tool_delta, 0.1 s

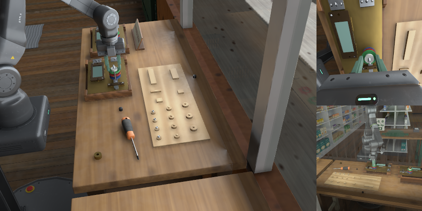R -221 738 1230, 0 100 0, 99 0 15, 36. Base. Camera 815, -3 61 79, 100 4 0

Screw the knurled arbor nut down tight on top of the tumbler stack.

R500500496500500500500
